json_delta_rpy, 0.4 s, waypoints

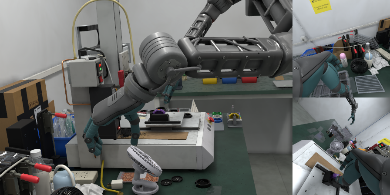R 443 -62 248, 26 18 -95, -12 98 15, 12, tips 15 28 125, 15 65 126, 6 43 74, -10 40 66. L 230 690 367, 15 -29 -94, -88 -48 0, 60, tips 15 -9 125, 21 -84 125, 5 -84 125, -13 -85 122. Base. Camera -155 1274 629, 45 -86 -24, -89 -45 -7

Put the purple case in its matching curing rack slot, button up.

{"right": {"position": {"x": 38.2, "y": 20.2, "z": -12.5}, "rotation": {"roll": -4.8, "pitch": 0.4, "yaw": 10.4}, "thumb": {"thumb_x": 0.1, "thumb_y": -0.2, "thumb_z": 0.0}, "index": {"index_x": -0.2, "index_y": 0.0, "index_z": 0.0}, "middle": {"middle_x": -0.1, "middle_y": 0.0, "middle_z": 0.1}, "ring": {"ring_x": 0.0, "ring_y": 0.0, "ring_z": 0.1}}, "left": {"position": {"x": -0.3, "y": 0.1, "z": 0.0}, "thumb": {"thumb_x": 0.3, "thumb_y": -0.1, "thumb_z": 0.0}, "index": {"index_x": 0.0, "index_y": -0.2, "index_z": 0.0}, "middle": {"middle_x": 0.0, "middle_y": -0.2, "middle_z": 0.0}, "ring": {"ring_x": -0.1, "ring_y": -0.3, "ring_z": 0.0}}, "base": {"forward": 0.1, "left": -0.2, "turn_left": 0.0}}
